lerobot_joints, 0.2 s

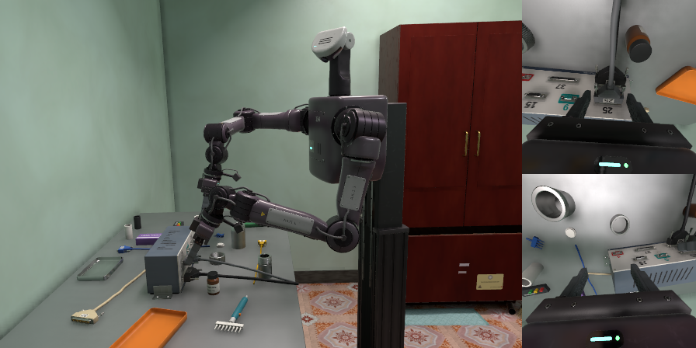R joints 91 41 -96 106 -76 -13 166, 505 -136 173, 24 5 -97, 20 97 10, 79. L joints 9 4 -16 102 -18 -80 24, 563 97 103, 49 -9 -87, 19 98 0, 66. Torso joints 775. Base. Camera 547 1243 566, -17 -97 -19, -98 18 -3
{"right_j1.pos": 90.7, "right_j2.pos": 40.9, "right_j3.pos": -95.7, "right_j4.pos": 105.9, "right_j5.pos": -75.8, "right_j6.pos": -12.5, "right_j7.pos": 166.0, "right_grip.pos": 72, "left_j1.pos": 9.5, "left_j2.pos": 3.6, "left_j3.pos": -15.7, "left_j4.pos": 102.2, "left_j5.pos": -18.1, "left_j6.pos": -79.9, "left_j7.pos": 24.1, "left_grip.pos": 60, "t1.pos": 775.2, "forward.pos": 0.0, "left.pos": 0.0, "turn_left.pos": 0.0}

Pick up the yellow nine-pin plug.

{"right_j1.pos": 90.7, "right_j2.pos": 40.9, "right_j3.pos": -95.7, "right_j4.pos": 105.8, "right_j5.pos": -75.8, "right_j6.pos": -12.5, "right_j7.pos": 165.9, "right_grip.pos": 72, "left_j1.pos": 8.8, "left_j2.pos": 2.6, "left_j3.pos": -14.8, "left_j4.pos": 104.8, "left_j5.pos": -18.7, "left_j6.pos": -82.4, "left_j7.pos": 23.5, "left_grip.pos": 60, "t1.pos": 775.1, "forward.pos": 0.2, "left.pos": 0.0, "turn_left.pos": 0.0}
